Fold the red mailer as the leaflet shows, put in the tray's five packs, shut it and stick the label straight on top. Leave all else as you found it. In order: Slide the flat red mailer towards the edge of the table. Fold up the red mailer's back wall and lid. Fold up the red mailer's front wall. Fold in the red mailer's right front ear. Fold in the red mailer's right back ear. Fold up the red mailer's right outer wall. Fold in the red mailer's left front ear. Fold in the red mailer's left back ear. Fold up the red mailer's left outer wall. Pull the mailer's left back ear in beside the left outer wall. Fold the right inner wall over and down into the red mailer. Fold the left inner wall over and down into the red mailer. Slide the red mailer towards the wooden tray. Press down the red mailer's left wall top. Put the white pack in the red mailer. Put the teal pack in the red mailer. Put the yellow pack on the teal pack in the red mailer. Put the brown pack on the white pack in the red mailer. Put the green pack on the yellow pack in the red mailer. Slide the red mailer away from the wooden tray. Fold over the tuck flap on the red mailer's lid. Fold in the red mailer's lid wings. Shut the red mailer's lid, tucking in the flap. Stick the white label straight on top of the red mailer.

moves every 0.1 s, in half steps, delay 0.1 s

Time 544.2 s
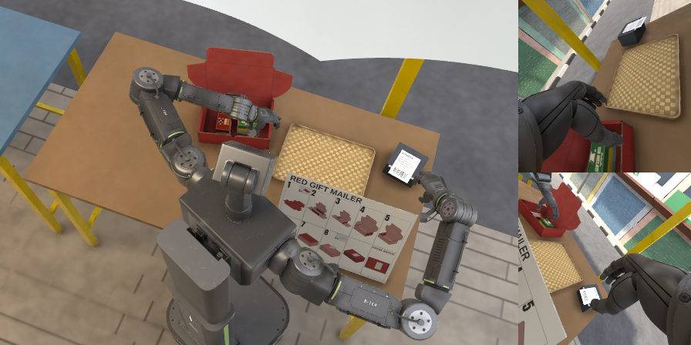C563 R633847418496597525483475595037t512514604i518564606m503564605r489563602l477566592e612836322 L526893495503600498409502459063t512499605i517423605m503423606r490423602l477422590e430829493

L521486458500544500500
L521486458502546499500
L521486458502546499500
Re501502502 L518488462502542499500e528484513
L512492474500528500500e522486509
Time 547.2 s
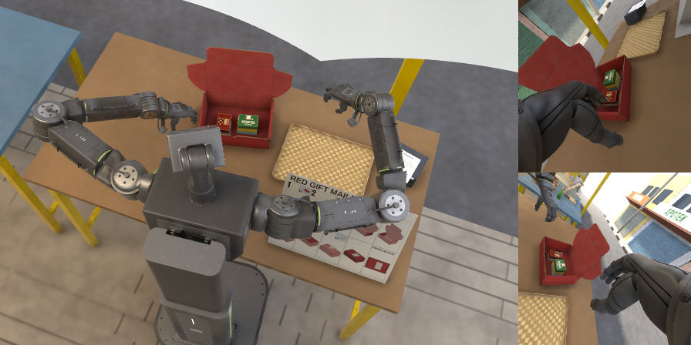C563 R573847494484597519436475573037t512514604i518564606m503564605r489563602l477566592e605836399 L451889498503600499414503449063t512499605i517423605m503423606r490423602l477422590e366825460

hold
hold
hold
hold
hold
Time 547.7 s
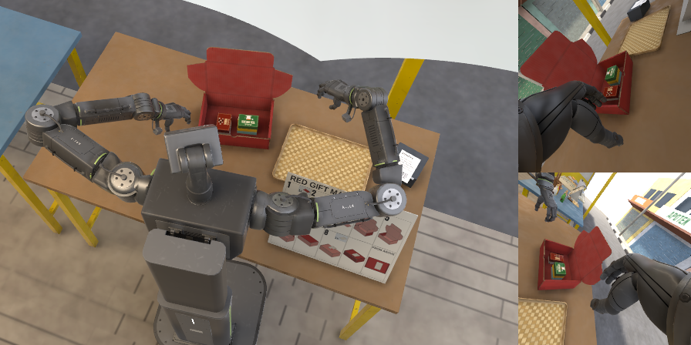C563 R570847496483597519434475571037t512514604i518564606m503564605r489563602l477566592e603836405 L448889498503600499415502447063t512499605i517423605m503423606r490423602l477422590e362825456

hold
E495500
E474498
E445495
E421493
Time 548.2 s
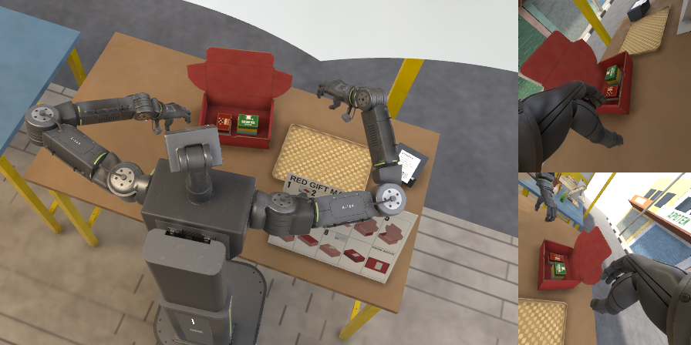C563 R570847497483597519434475571037t512514604i518564606m503564605r489563602l477566592e603836404 L448889498503600499415502447063t512499605i517423605m503423606r490423602l477422590e362825456

E417492
E436494
hold
hold
hold
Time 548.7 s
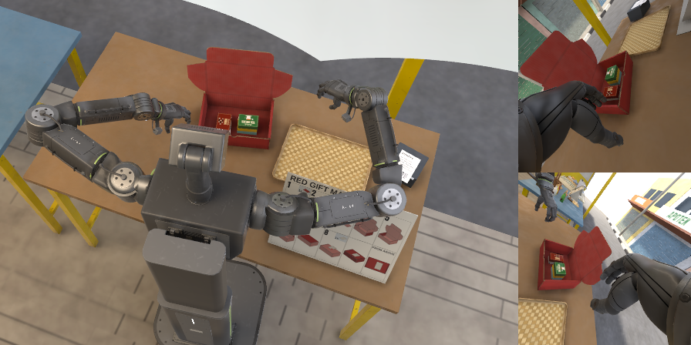C563 R570847497483597519434475571037t512514604i518564606m503564605r489563602l477566592e603836404 L448889498503600499415502447063t512499605i517423605m503423606r490423602l477422590e362825456

hold
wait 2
L512510520500514500500t500501500i500501500m500501500l500502501
L524522543500530500500t500497500i500505500m500505500r500504500l500505501
L533530561500542502500
L536532565502544502500t500494500i500505500m500505500r500504500l499505500
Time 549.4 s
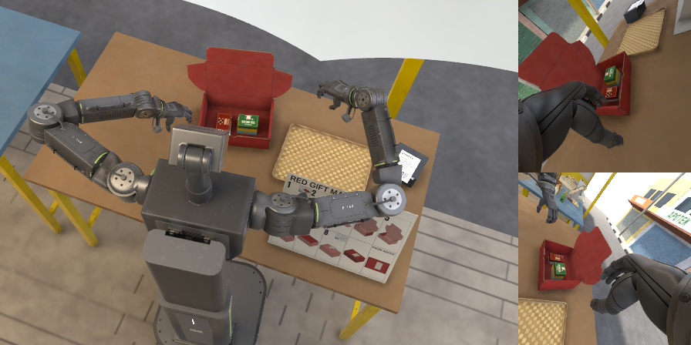C563 R570847496483597519434475571037t512514604i518564606m503564605r489563602l477566592e603836404 L450891500503600499412502453061t512498605i517425605m503425606r490424602l477424591e364825459

L536530565502544502500t500497500i500505500m500505500r500504500
L535530563504544501500t500495500i500505500m500505500r500505500l500505500
L533530563502544500500t500497500i500505500m500505500r500505500
L535532563502544500500t500495500i500505500m500505500r500505500l500505500
L536532565502544500500t500501500i500501500m500501500r500506500
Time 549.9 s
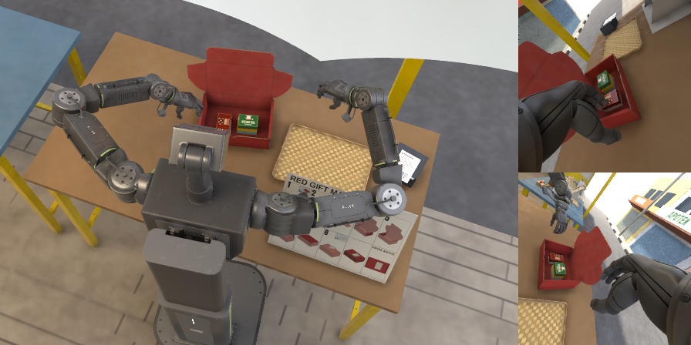C563 R570847496483597519434475571037t512514604i518564606m503564605r489563602l477566592e603836404 L458898515501600499401500484046t513492605i517433605m504433606r490432602l477432592e377828473

L536532565504544501500t500491499i500505499m500503499r500507500l500505500
L535532563504544501500t500499500i500502500m500503500r500502500l500503500e595542544
L535534559502542502500t500495500i500505500m500505500r500503500l500502500e605540541
L523548541502530500500t500495500l500501500e586542528
L512564520e559544512
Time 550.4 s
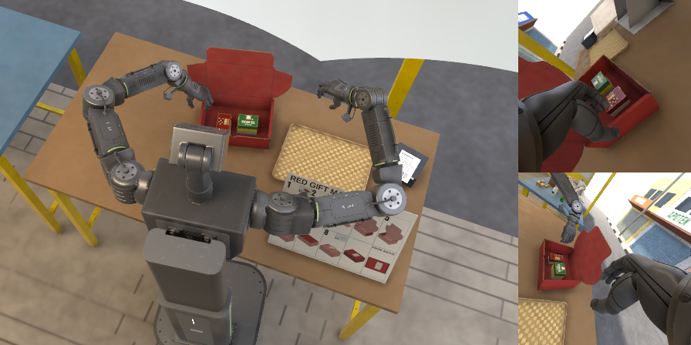C563 R570847497483597519434475571037t512514604i518564606m503564605r489563602l477566592e603836404 L465905529500600499401500517036t513487605i517438605m504438605r490438602l477437591e396838483

L501578504t501489498i500505499m500503499
L495584497t502477493i500512497m500506498
L495584497t500501500i500499500m500499500
L497580496
L500556498t499513503i500493502m500497501
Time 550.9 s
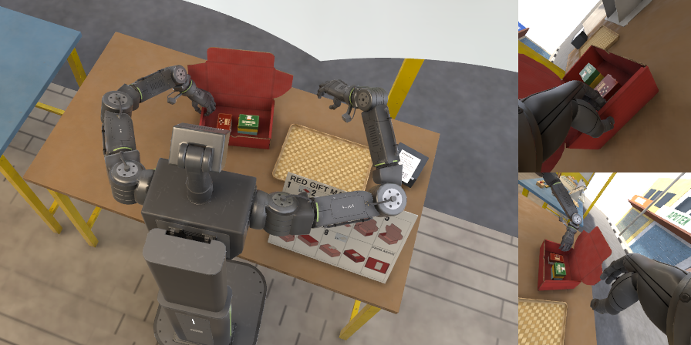C563 R570847496483597519434475571037t512514604i518564606m503564605r489563602l477566592e603836404 L467921532500600499403501524012t514470602i517447604m504444604r490440602l477438591e406849484

Lt499505501
hold
hold
hold
Lt500496500i500504500m500503500r500503500l500503500
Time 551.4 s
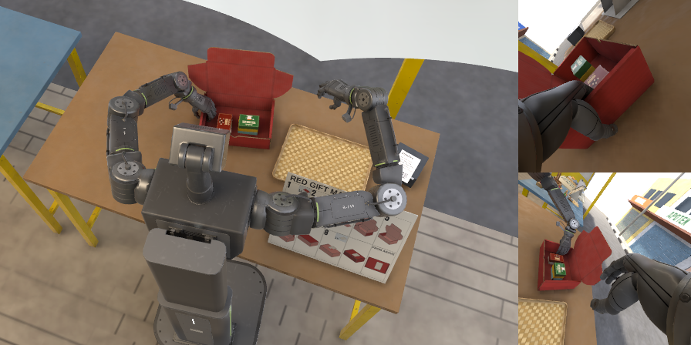C563 R570847496483597519434475571037t512514604i518564606m503564605r489563602l477566592e603836404 L467929532500600500403500523029t512482604i517440606m504441605r490440602l477438591e409853484

Lt500494500i500506500m500505500r500506500l500505500
Li500506500m500505500l500505500
Lt500495500i500506500m500505500r500506500l500505500
Lt500496500i500506500m500505500r500506500l500505500
Lt500496500i500507500m500505500r500506500l500505500
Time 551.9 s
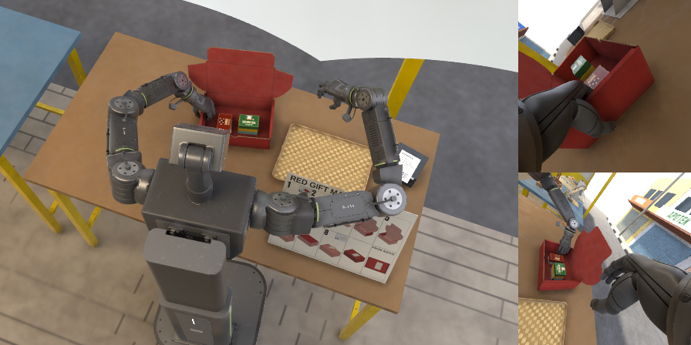C563 R570847497483597519434475571037t512514604i518564606m503564605r489563602l477566592e603836404 L467929532500600500403500523016t512476604i517447606m504446605r490446603l477444592e409853484

Lt500496500i500502499m500505500r500506500l500504500
Lt500495500i500501499m500505500r500506500l500504500
Lt500495500m500505500r500506499l500504500
Lt501493498i500506499m500502499r500503499l500506500
Lt502479490i499514495m500505496r500504498
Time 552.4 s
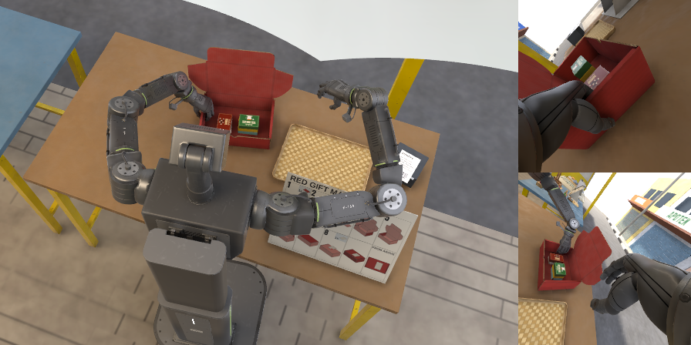C563 R570847496483597519434475571037t512514604i518564606m503564605r489563602l477566592e603836404 L467929532500600500403500523007t513471605i517450606m504453606r490455603l477451592e409853484

Lt505466480i499521490m500509494r501506497
Lt505464477i499522489m501510494r501507497
Li499522489m501511495l500502500
Lt505465478
L500494498
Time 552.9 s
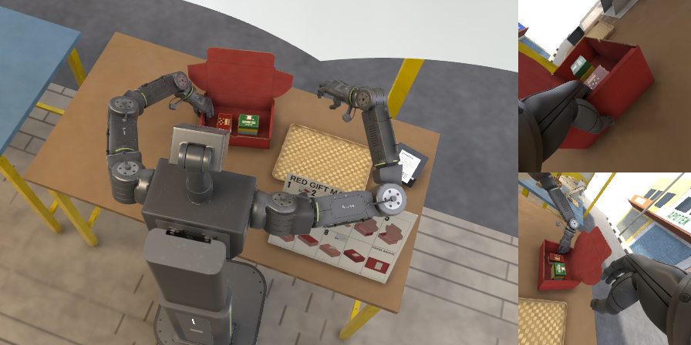C563 R570847497483597519434475571037t512514604i518564606m503564605r489563602l477566592e603836404 L467929532500600500403500524003t513468604i518452605m504453605r489455603l477456592e409853484

L498490498l501502499
L498488498
hold
hold
hold
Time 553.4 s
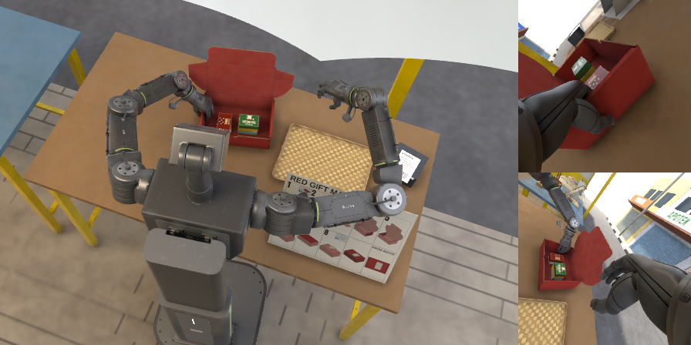C563 R570847497483597519434475571037t512514604i518564606m503564605r489563602l477566592e603836404 L467927532500600500403500524003t514469604i518452605m503454605r489455603l477457591e408852484

hold
B497504499
B492511498
B486519496
B481526494
Lt503465479i498523489 B475534492
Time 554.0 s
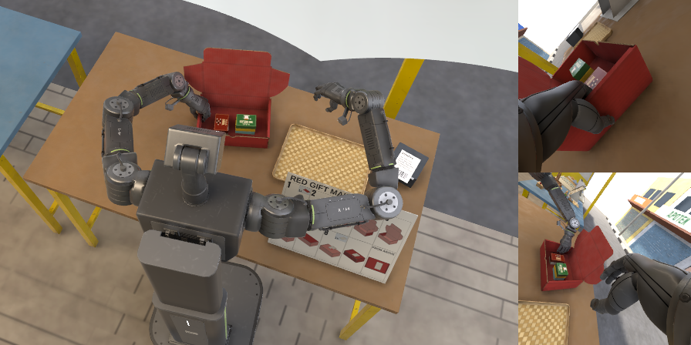C563 R566848493483597519435475572037t512514604i518564606m503564605r489563602l477566592e599836401 L463928530500600500403500524003t514468604i518452606m503454605r490456602l478458591e404852482

B470541491
B466546490
Lt501466479i499525487l499500500 B464551489
B461555488
B459557487
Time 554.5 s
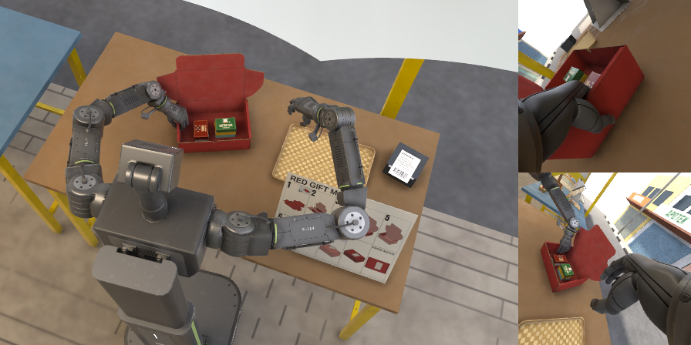C563 R543847479484597519437475574037t512514604i518564606m503564605r489563602l477566592e575836387 L442927519500600500404500527002t515468604i517451606m503455605r490459601l478458591e383852474

B457558487
B457559487
B458559487
B459557487
B461553488
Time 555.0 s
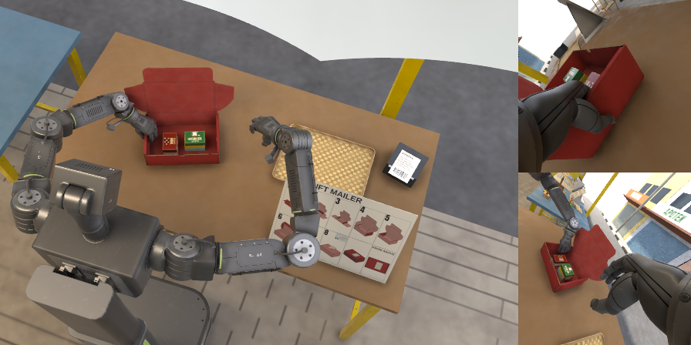C563 R513847461485597520441475577037t512514604i518564606m503564605r489563602l477566592e541836368 L413927505500600500405500532002t515468604i517451606m503455605r490459601l477458591e354852464

Lt499466479m501509495r500502499 B464549489
B468544490
L501498498501502502500 B473538491
B478531493
B483524495
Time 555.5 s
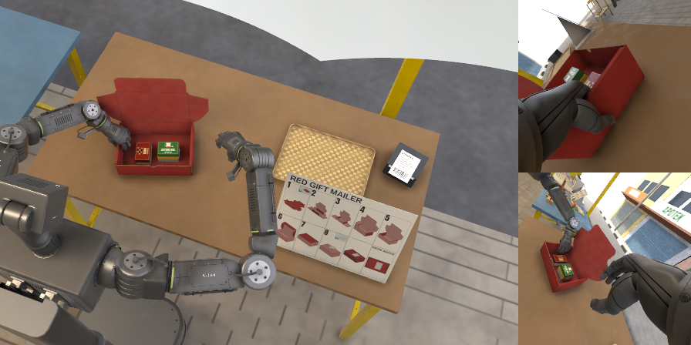C563 R489847448486597521444475579037t512514604i518564606m503564605r489563602l477566592e513836354 L391927496500600500407500536002t515468604i517451606m504455605r490459601l477458591e329853456

B488517497
Lt498466479 B494508498
hold
hold
hold
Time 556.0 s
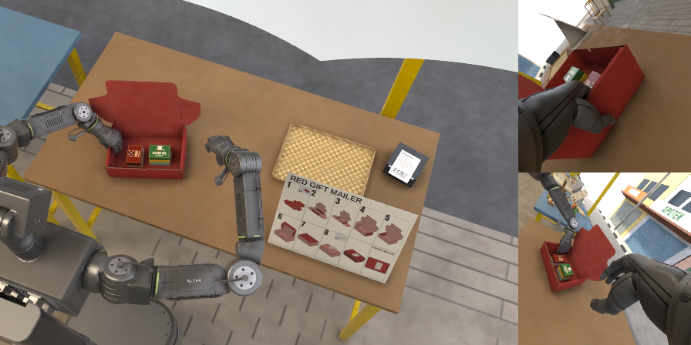C563 R483847445486597521444475579037t512514604i518564606m503564605r489563602l477566592e504836350 L386928494500600500407500537002t515468604i517451606m504455605r490459601l477458591e322853454

hold
hold
Lt497466479i499526486
hold
hold
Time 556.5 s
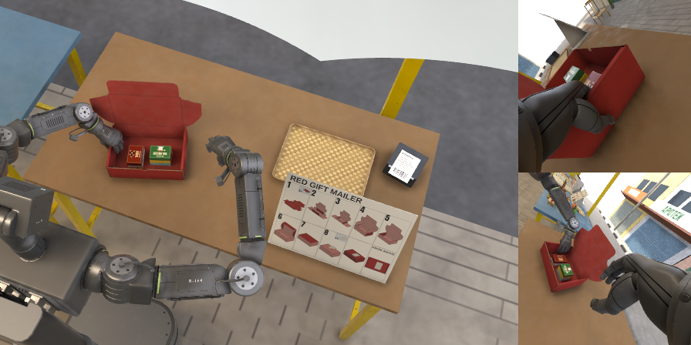C563 R483847445486597521445475579037t512514604i518564606m503564605r489563602l477566592e504836349 L386927494500600500407500537003t515468604i517451606m504454605r490459601l477458591e322852455

hold
hold
L497496490500506500500
L496496482500512500500
L497496472500518500500t496466479
L497496465500522500500
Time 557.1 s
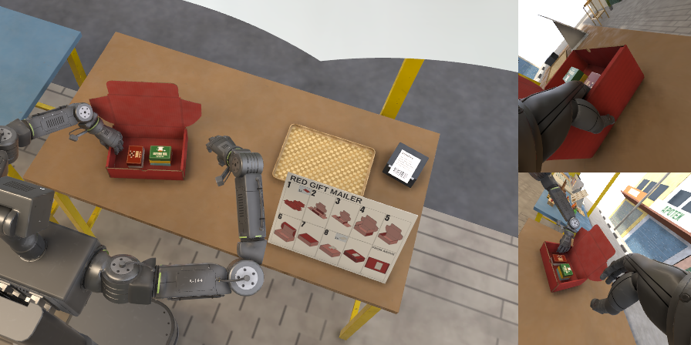C563 R484847445486597521445475579037t512514604i518564606m503564605r489563602l477566592e504836349 L386927493500600500408500539003t515468604i517451606m504455605r490459601l477458591e321852454

L498496461500526500500
L497496459500528500500
L499498458500530500500t495466479r501500500
L500498460500528500500
L502504466500524500500
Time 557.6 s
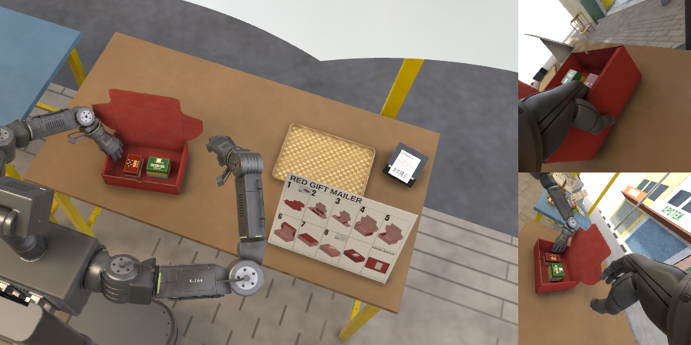C563 R484847445486597521445475579037t512514604i518564606m503564605r489563602l477566592e504836349 L386927486500600500416500555003t515468604i517450606m504455605r490460601l477458591e320852454

L501508470500518500500t498474487i500521490m500507497
L500508481500512500500t497490497i500507498m500502499
L499504490t500501500i500499500m500499500r499500500
Li500498500m500498500r500498500l500498500
Lt499501499i500498500m500498500r500497500l500497500
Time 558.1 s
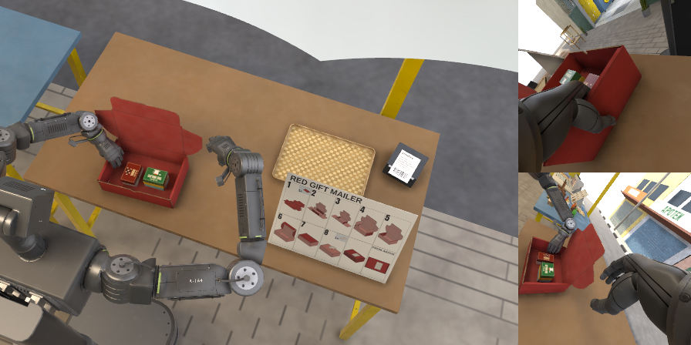C563 R484847445486597521445475579037t512514604i518564606m503564605r489563602l477566592e504836349 L387929481500600500424500565005t515470605i516450606m504454605r490459601l477458591e320853454

Lt499501499i500498500m500497500r500497500l500497500
Lt499505500i500495500m500494500r500492500l499493500
Lt498511500i501490499m500489500r500486501l499486501
Lt498512500m500488500l499484501
Lt499507500i501495499r499490501
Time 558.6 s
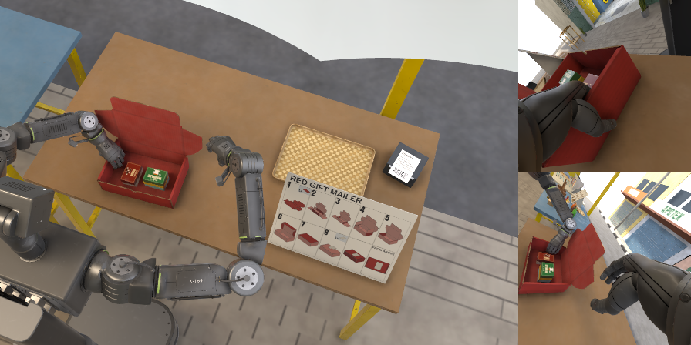C563 R484847445486597521445475579037t512514604i518564606m503564605r489563602l477566592e504836349 L387929480500600500424500565018t514476604i517443606m504447605r490450601l476449591e320853454

Lm499496500r499493500l501494500
hold
hold
Lt499500500l500499500
L497494499
L497466499500496500500e492478507
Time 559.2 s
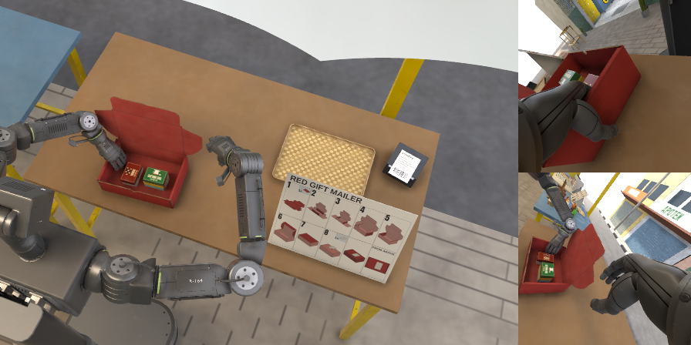C563 R484847445486597521445475579037t512514604i518564606m503564605r489563602l477566592e504836349 L387929480500600500424500565032t513483604i517438605m503438605r489438602l477437592e320853454

L497436499500492500500e476460510
L497426499499482498500e463456508
L499436496499470496500e457462503
L497448497496464495500e455472498
L497452499496460495500
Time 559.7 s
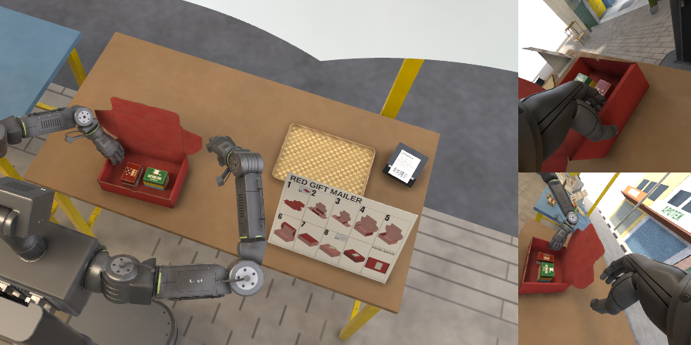C563 R484847445486597521445475579037t512514604i518564606m503564605r489563602l477566592e504836349 L387918480500600500418500558032t512483604i517438605m503438605r489438602l477436592e314846455

L497454499497460497500
L493452498499462496500
L468446493499474498500
L443440491499484496500
L426446486498486494500
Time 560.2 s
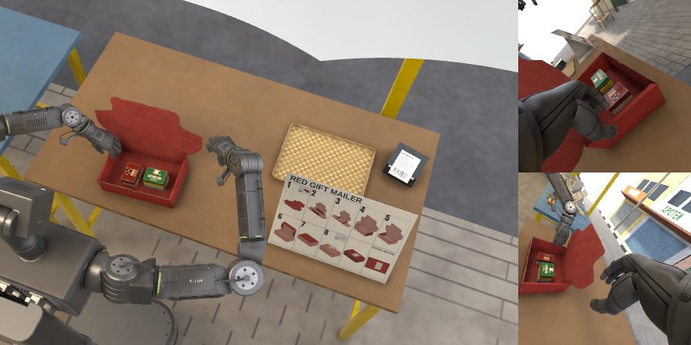C563 R484847445486597521445475579037t512514604i518564606m503564605r489563602l477566592e504836349 L385908480503600499406503533032t512483604i517438605m503438605r489438602l477436592e304840454

L425458482498478492500
L426470479497470490500e416478455
L430476478498466488500
L432476478498466488500
L436478478496468489500
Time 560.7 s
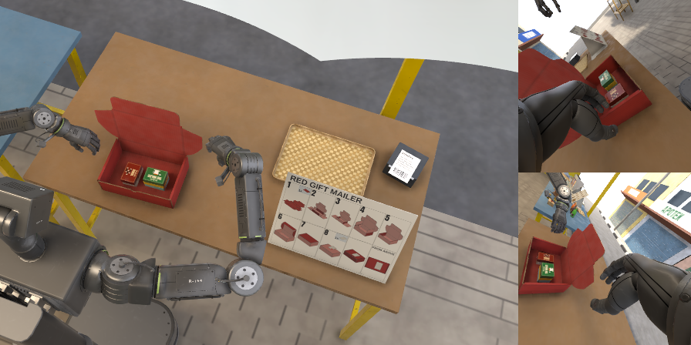C563 R483847445486597521445475579037t512514604i518564606m503564605r489563602l477566592e504836349 L370899477509600500402509516032t512483604i517438605m503438605r489438602l477436592e285834445

L455484485498476492500
hold
L493498498
hold
L499500498
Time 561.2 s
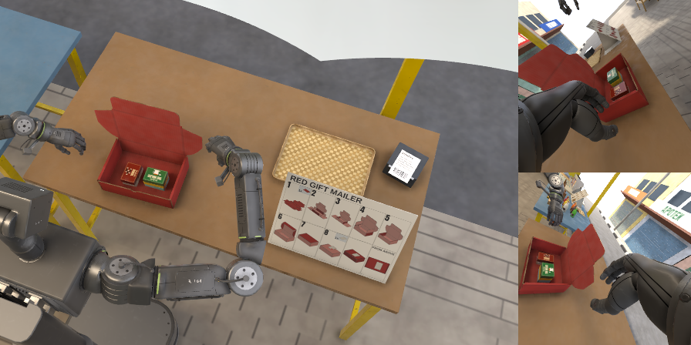C563 R483847445486597521445475579037t512514604i518564606m503564605r489563602l477566592e504836350 L362896474514599501401514500032t512483604i517438605m503438605r489438602l477436592e275833437

R499500498501502502500 L499496498
R498504501500510506500 L506478498506496494500
R499510504499520515500r500501500 L513460502513492488500t500501500m500499500r500499500l500499500
R501516508498528520500 L520446504517488482500
R501518508498532521500 L521442506519486481500i500499500r500499500
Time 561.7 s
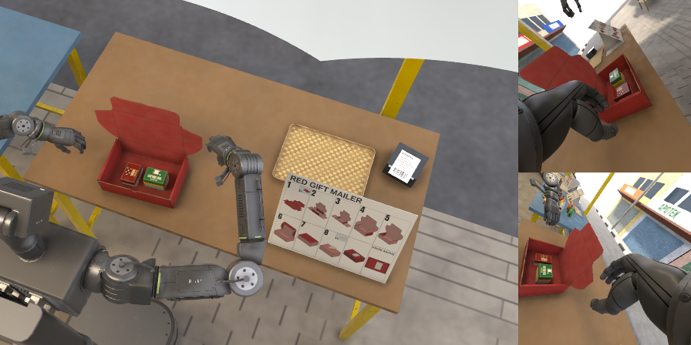C563 R483848446483596521449473582037t512514604i518564606m503564605r489564602l477566592e504836349 L363893475517599504401517499033t512483604i517438605m503438605r489438602l477436592e274832436

R501518510500532521500 L521440506517486482500
R501518508501530523500 L521440506517488480500m500499500r500499500l500499500
R501516508503530522500 L521440506517490480500
R501516508503530522500 L523440507517490480500t500501500i500499500
R501516508503528522500 L523440505515490481500
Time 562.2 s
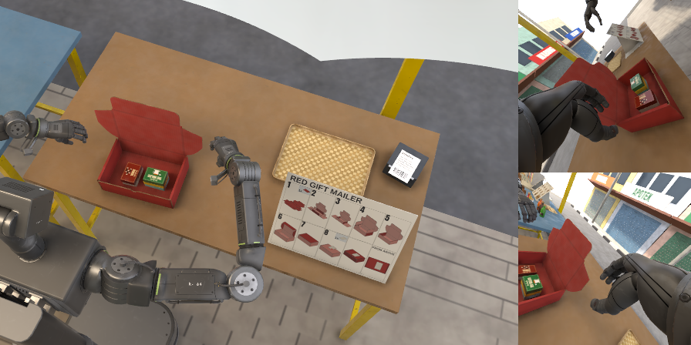C563 R483852448473593526474467591037t512514604i518564606m503564605r489564602l477566592e504837344 L368881477529594518405531493034t512484604i518437605m503437605r489436602l477435592e271831432

R501518508503528522500i500501500l500501500 L521442506512490479500t500501500m500499500r500499500l500499500e495486497
R501518508505526522500 L521442506512490479500
R499518509505526522500 L521442508512490479500t500501500i500499500
R499518509507526521500 L523442507510492480500
R499518509507526521500m500501500 L523442507506492479500t500501500m500499500r500499500l500499500
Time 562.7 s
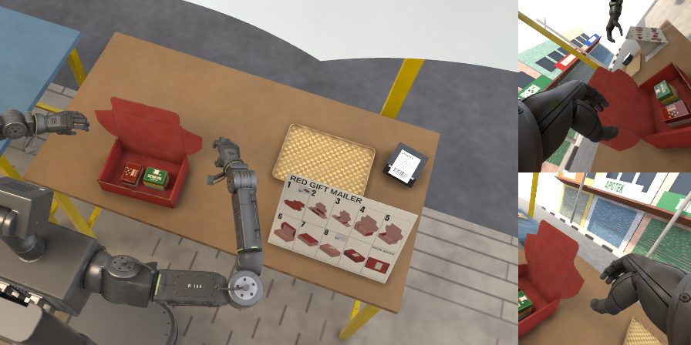C563 R483856451464587534499463593037t512514604i518564606m503564605r489564602l477566592e504837341 L373868479540586530411545489036t512485604i518436605m503436605r489435602l477434592e270828431

R501518508507524521500 L523442507506492479500
R499520509507522521500 L521442506504492480500t500501500i500499500
R501518508509520520500 L521440508502494480500
R499520509509520520500t500499500r500501500 L521442508500494481500t501501500m500499500r500499500l500499500
R501518508509520520500 L522442510498494482500
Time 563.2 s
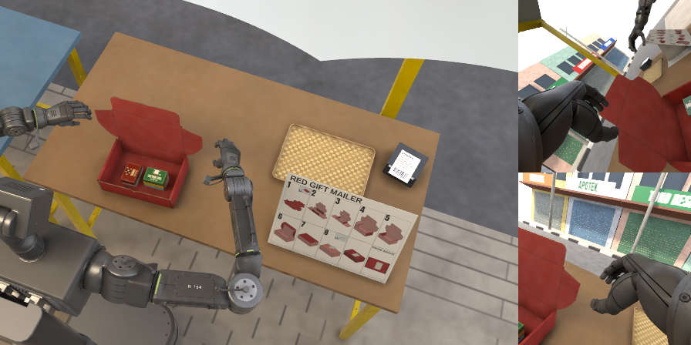C563 R483860454458579545522460589038t512515604i518564606m503565605r489564602l477567592e504838339 L379855482551578536420558486039t512486604i518435605m503435605r489435602l477433592e270827432

R499518509509518520500 L521442508498494482500t500501500i500499500r500499500
R499518509509516520500 L521444508495494483500
R499518509511514520500 L521446508493494483500t500501500r500499500l500499500
R499518509511512520500 L522448510491494484500
R501518508511512520500 L522452510491494484500
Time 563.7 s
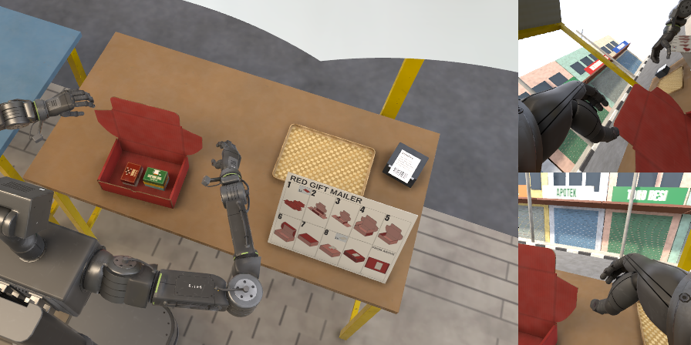C563 R483864456453569556539459583038t512514604i518564606m503565605r489565602l477567592e503840338 L384843484559573536428567481040t513487604i518434605m503434605r489434602l477432592e273827435

R501520508509510520500 L523470512486494483500
R499520509509508520500i500501500l500501500 L523488512484494484500
R499518511511508520500 L525504513481492485500
R499518511510508518500 L525510513481492485500
R501520510511506520500 L525510513478492484500
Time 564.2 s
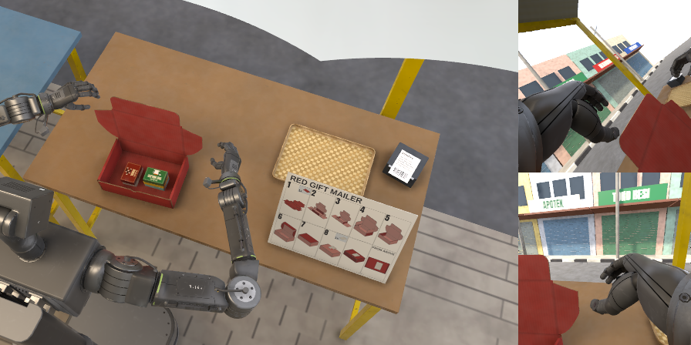C563 R483868459448557564551460577039t512514604i518565605m503565605r489565602l477567592e502848339 L389837486565569531437572471041t513487604i518434605m503434605r489433602l477431592e277830439

R501520508511502520500r501501500 L525510511476492485500
R499520509511500520500 L525510511472492486500
R499520509511500520500 L525510511473490488500
R499520511509500520500 L527510512471490488500
R499518511509498520500t500499500m500501500 L525510513469490489500
